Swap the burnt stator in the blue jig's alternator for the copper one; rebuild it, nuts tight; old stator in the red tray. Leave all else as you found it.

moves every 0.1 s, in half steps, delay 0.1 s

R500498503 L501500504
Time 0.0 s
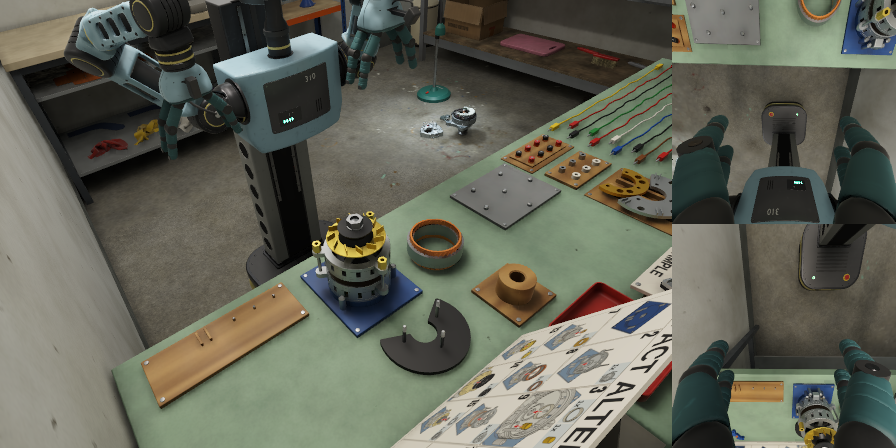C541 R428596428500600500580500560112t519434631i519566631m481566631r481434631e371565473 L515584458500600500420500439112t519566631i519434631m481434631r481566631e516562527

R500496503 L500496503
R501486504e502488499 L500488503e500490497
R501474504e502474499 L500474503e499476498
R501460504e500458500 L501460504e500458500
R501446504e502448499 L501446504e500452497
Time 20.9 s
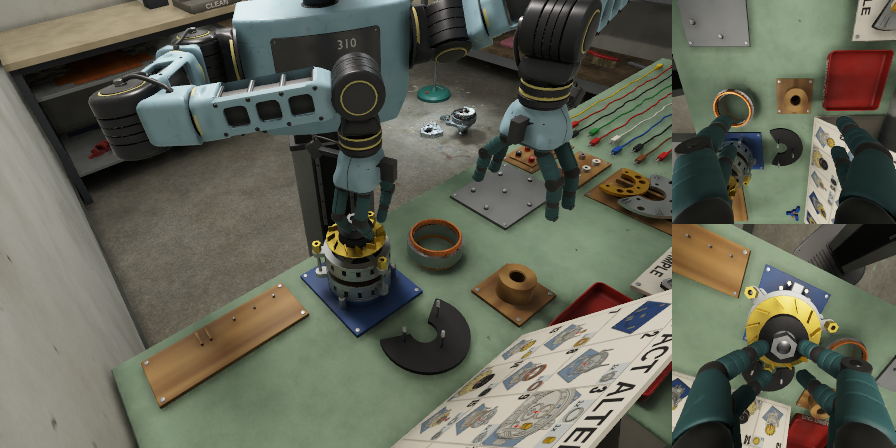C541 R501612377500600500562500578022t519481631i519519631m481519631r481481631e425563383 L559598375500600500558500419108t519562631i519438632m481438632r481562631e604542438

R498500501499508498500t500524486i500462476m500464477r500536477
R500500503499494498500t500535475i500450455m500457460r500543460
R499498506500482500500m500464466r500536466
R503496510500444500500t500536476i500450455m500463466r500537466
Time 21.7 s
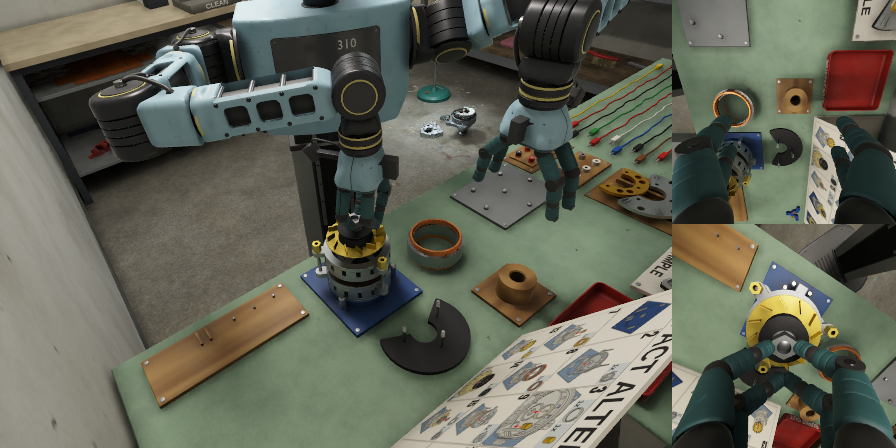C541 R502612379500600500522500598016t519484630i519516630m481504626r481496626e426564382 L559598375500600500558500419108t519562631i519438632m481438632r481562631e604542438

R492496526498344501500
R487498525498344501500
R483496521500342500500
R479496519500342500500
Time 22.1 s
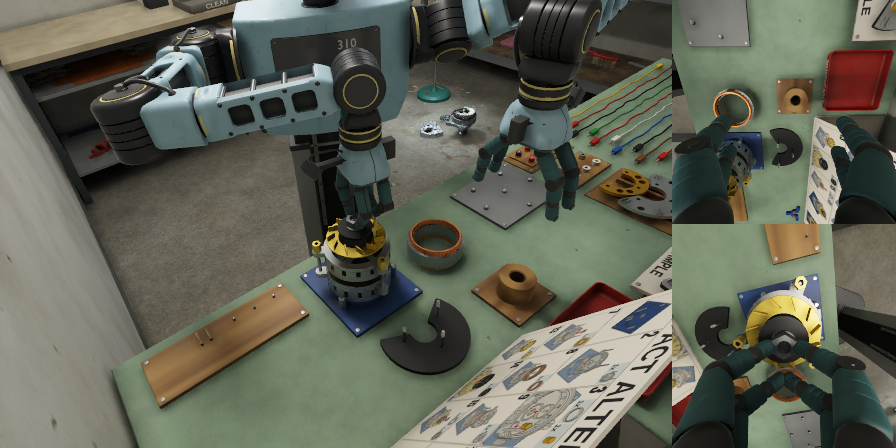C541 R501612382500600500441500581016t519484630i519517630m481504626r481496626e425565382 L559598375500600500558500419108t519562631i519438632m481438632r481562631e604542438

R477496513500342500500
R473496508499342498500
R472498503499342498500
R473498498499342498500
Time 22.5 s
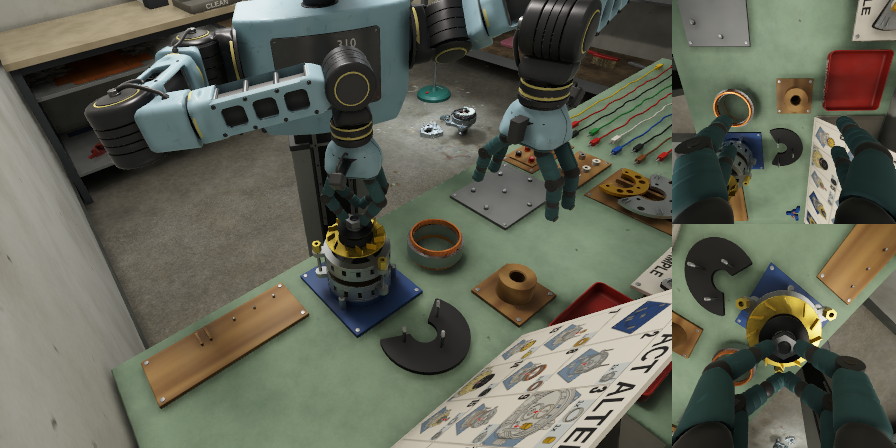C541 R498612384500600500400500507016t519484630i519517630m481504626r481496626e422567383 L559598375500600500558500419108t519562631i519438632m481438632r481562631e604542438

R477496493500342500500
R479496489500342500500
R482496483500342500500
R485498481500342500500e484500502
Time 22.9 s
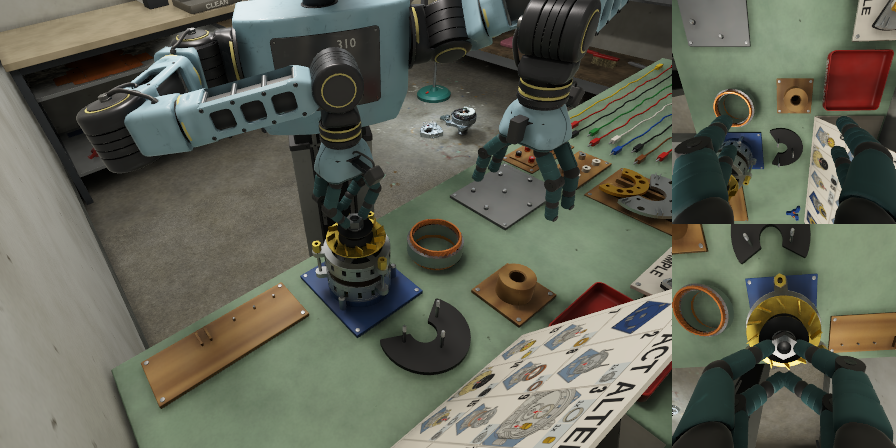C541 R494612383500600501430500429016t519484630i519517630m481504626r481496626e419568383 L559598375500600500558500419108t519562631i519438632m481438632r481562631e604542438

R491498479499342498500
R496498478499342498500i500450454m500463465r500537465
R500496477500342500500
R507496480500342500500
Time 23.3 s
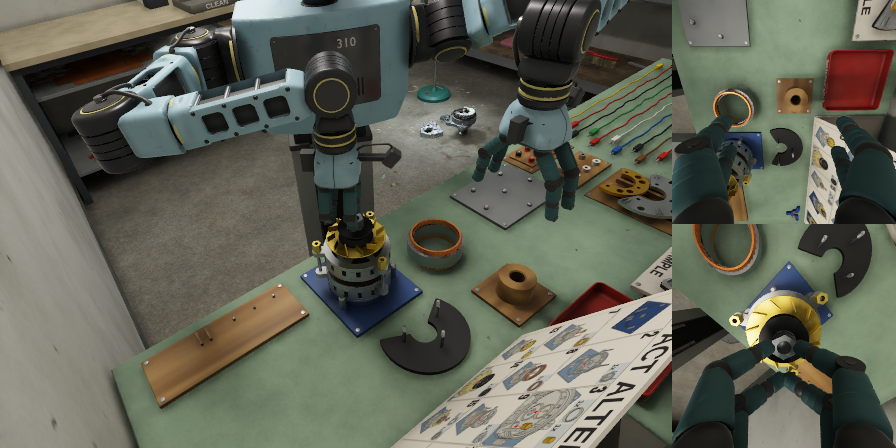C541 R493612379500600500509500400016t519484630i519516630m481504626r481496626e418568383 L559598375500600500558500419108t519562631i519438632m481438632r481562631e604542437

R511496481500342500500
R516496485500344500500
R517496489500350500500
R514496495500390500500
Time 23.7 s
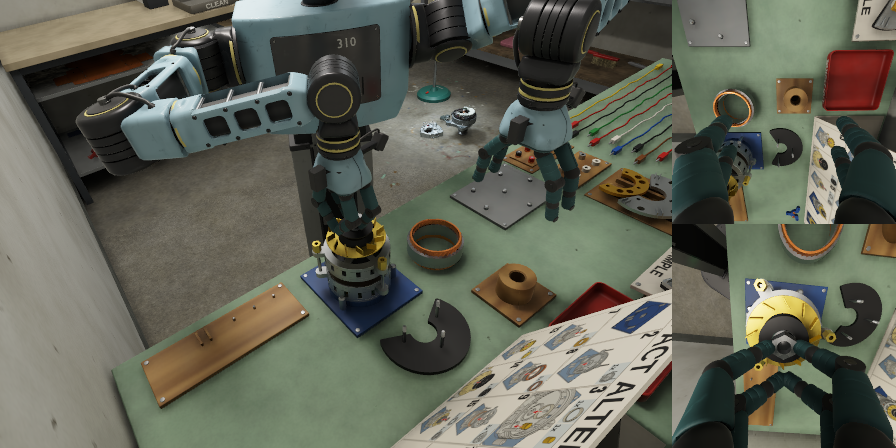C541 R495612376500600500581500442016t519484630i519516630m481504626r481496626e420569383 L559598375500600500558500419108t519562631i519438632m481438632r481562631e604542438

hold
hold
hold
hold
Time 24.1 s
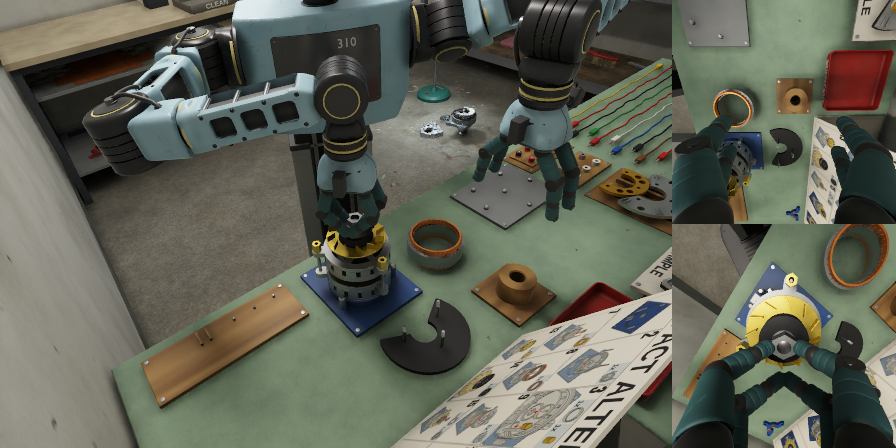C541 R497612375500600500597500475016t519484630i519516630m481504626r481496626e421569383 L559598375500600500558500419108t519562631i519438632m481438632r481562631e604542438

R498498501500498500500
hold
hold
Rt499535477i500450453
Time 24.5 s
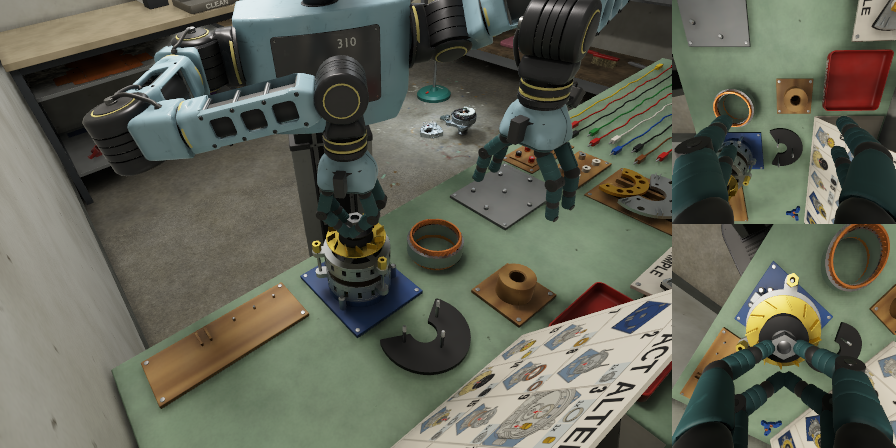C541 R497612375500600500597500476016t519484630i519516630m481504626r481496626e421569383 L559598375500600500558500419108t519562631i519438632m481438632r481562631e604542438

Rt499528484i501457468m500470475r500530475
R497496502500504500500t500510496i500483492m500488493r500512493
R497496502500508500500t501499500i500501500m500501500r500499500
R495498504500512500500t501497500i500503500m500503500r500497500
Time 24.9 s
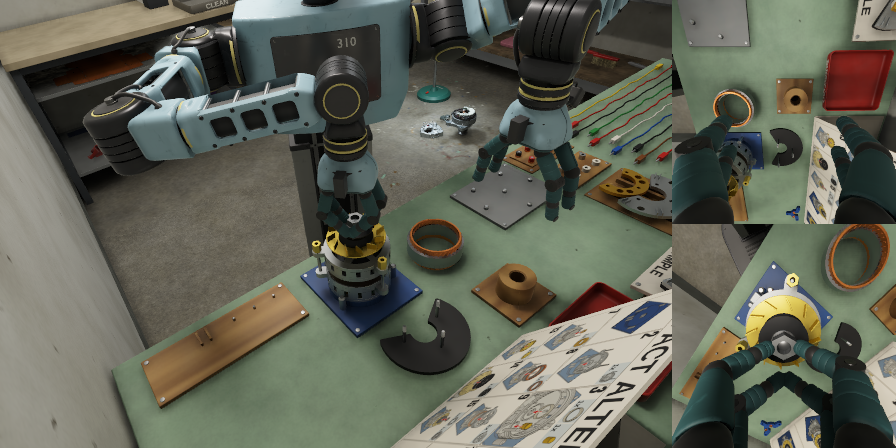C541 R497611375500600500597500475018t518483630i519517631m481505626r481495626e421569383 L559598375500600500558500419108t519562631i519438632m481438632r481562631e604542438

R495498504500512500500t500496500i500505500m500504500r500496500
R495498504500512500500t500488501i500511500m500516503r500484503
R495498504500520500500m500518504r500482504
R490498507500556500500t500494500i500506500m500516503r500484503
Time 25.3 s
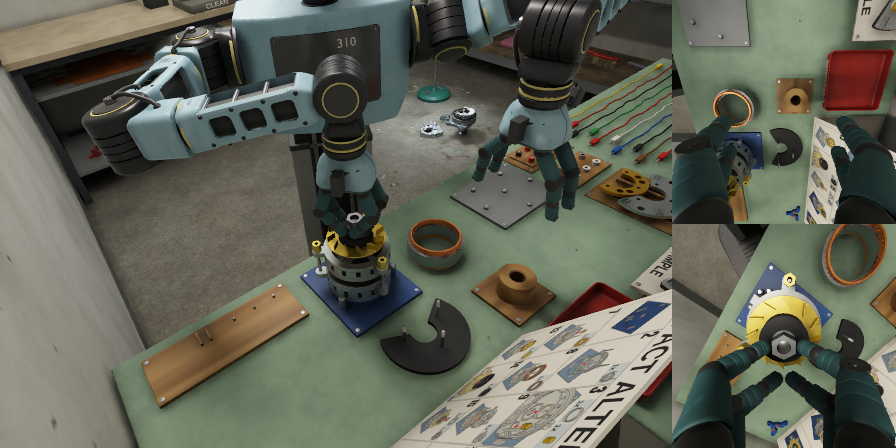C541 R496611375500600500595500469035t519474631i519525631m481515628r481485628e421568383 L559598375500600500558500419108t519562631i519438632m481438632r481562631e604542438

R486500511500598500500t500499500m500510502r500490502
R482500516500630500500
R482500519502646499500
R485500524502652499500m500502500
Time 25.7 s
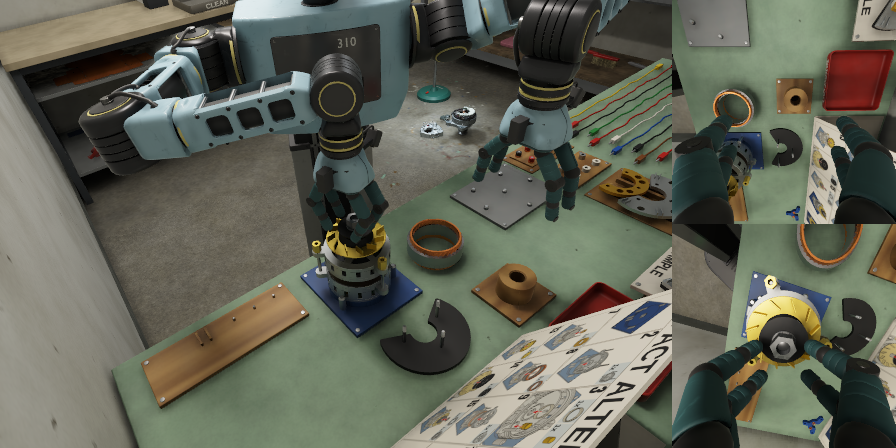C541 R494611377499600500568500426042t519471631i519529631m481527631r481473631e419569383 L559598375500600500558500419108t519562631i519438632m481438632r481562631e604542437

R491498524500656500500r500499500
R497498525500656500500m500501500
R501498524500656500500
R507500525500654500500
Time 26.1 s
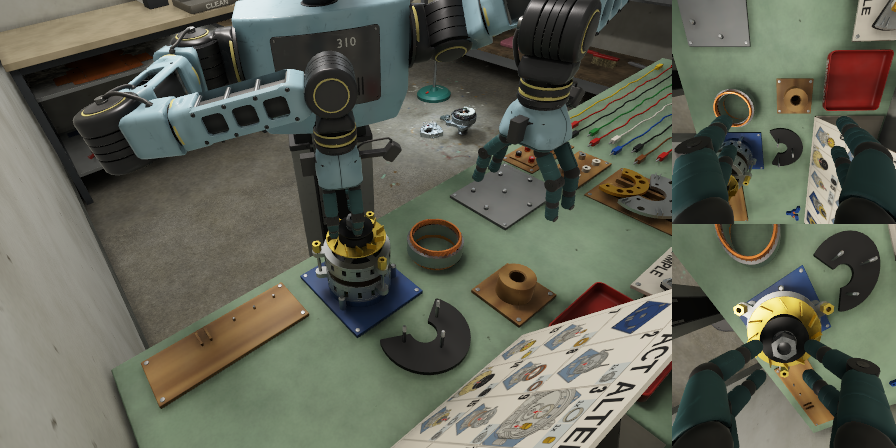C541 R493611380500600500489500401042t519471631i519529631m481529631r481472631e418568383 L559598375500600500558500419108t519562631i519438632m481438632r481562631e604542437

R510500523500654500500e512488499
R513500520500656500500
R518498517500656500500
R521498511500656500500
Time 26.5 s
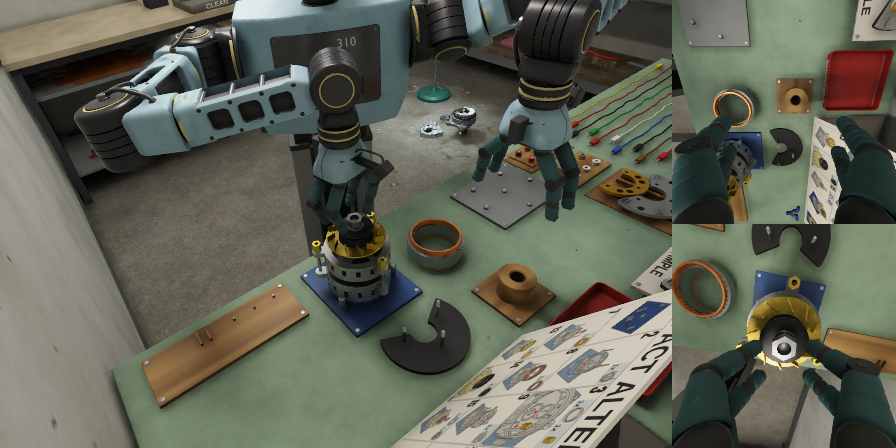C541 R495611383500600500418500442042t519471631i519529631m481529631r481471631e420567383 L559598375500600500558500419108t519562631i519438632m481438632r481562631e604542437

R522498506500656500500
R523500500500654500500
R522500496500654500500
R520500493500654500500
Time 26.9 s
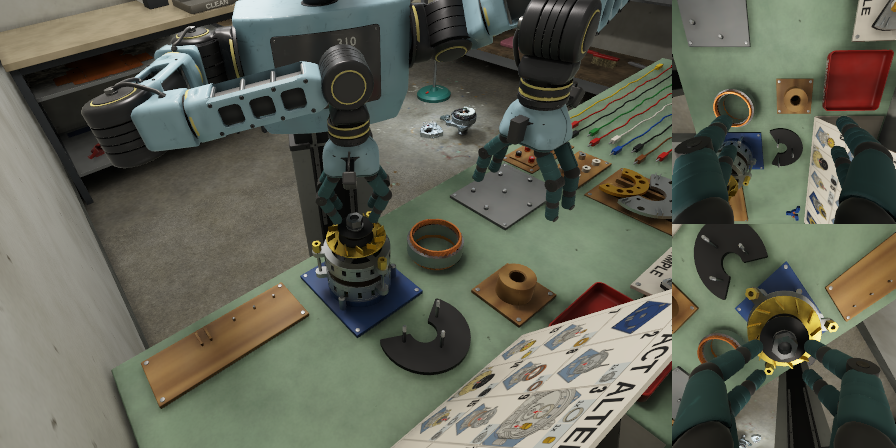C541 R499611384500600501403500524042t519471631i519529631m481529631r481471631e423565382 L559598375500600500558500419108t519562631i519438632m481438632r481562631e604542437

R516498488500656500500
R512498483499656498500
R508498481497656500500
R504500479498654501500
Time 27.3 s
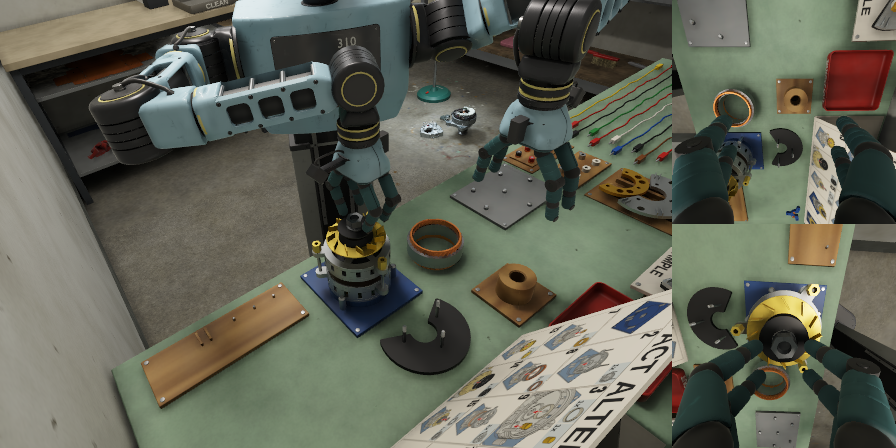C541 R502611382500600500454500589042t519471631i519529631m481529631r481471631e426564382 L559598375500600500558500419108t519562631i519438632m481438632r481562631e604542437

R499500478500654500500t500504500i500497500m500497500r500503500
R493500478500656500500t500510498i500484496m500484496r500516496
R489498479500650500500t500504500i500496500m500496500r500504500
R489498486500616500500t500511501i500490501m500490501r500510501
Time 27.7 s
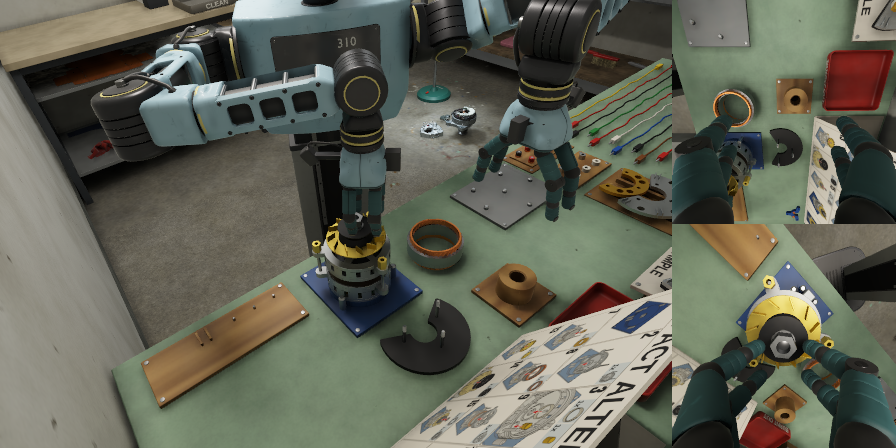C541 R502611378500600500536500593028t519477630i519521630m481521630r481479630e426563382 L559598375500600500558500419108t519562631i519438632m481438632r481562631e604542437

R491498492500576500500t500509502i500492502m500492502r500508502
R496498498499536498500t500505500i500496500m500496500r500504500
R498500501499510498500t500514493i500477489m500479490r500521490
R500500503500494500500t500527483i500459471m500463473r500538473
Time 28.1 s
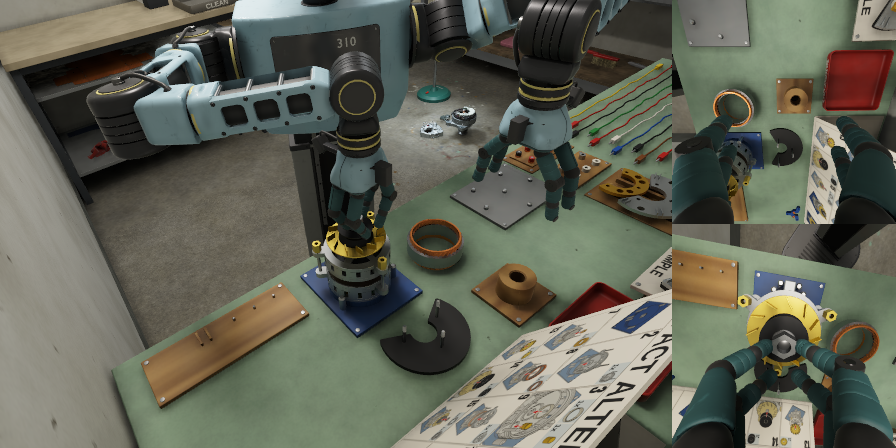C541 R501611376500600500571500570020t519482632i519518632m481514631r481486631e425563383 L559598375500600500558500419108t519562631i519438632m481438632r481562631e604542437

R501498504500482500500t500535475i500451456m500458461r500542460
R503498510500442500500m500465466r500535466
R505496516500400500500t499536476i500450455m500463465r500537465
R505496524500366500500
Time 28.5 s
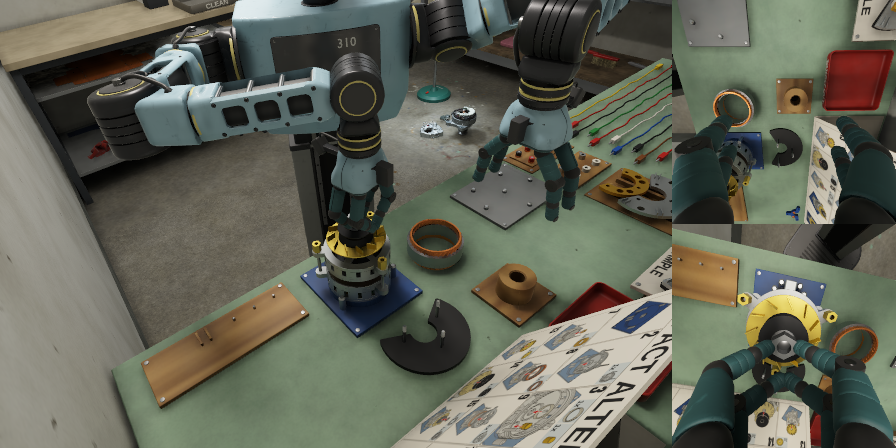C541 R502612377500600500558500581016t519484629i519516630m481505626r481496626e426563382 L559598375500600500558500419108t519562631i519438632m481438632r481562631e604542438

R502496526500350500500i500450454
R498496527500344500500
R492496526498342501500
R488496524499342498500
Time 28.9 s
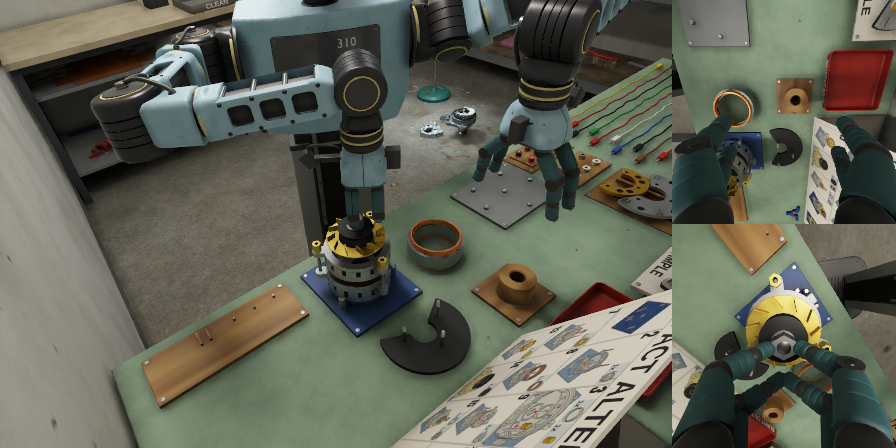C541 R502612380500600501482499598016t518484629i519516630m481504626r481496626e426564382 L559598375500600500558500419108t519562631i519438632m481438632r481562631e604542438

R484496522499342498500
R481496517499342498500
R478496514498342501500
R475496509498342501500
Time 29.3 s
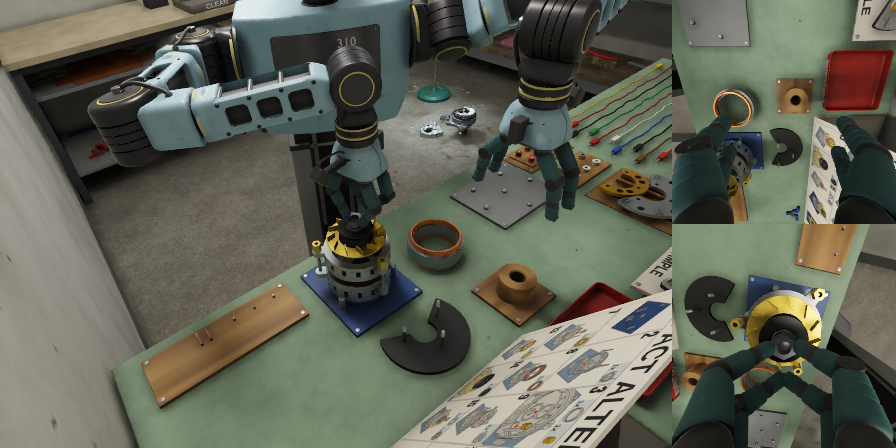C541 R500611384500600501413500550016t518484629i519516630m481504626r481496626e424566382 L559598375500600500558500419108t519562631i519438632m481438632r481562631e604542438

R474496505500342500500
R474496499499340498500
R475496494499340498500
R479496489499340498500
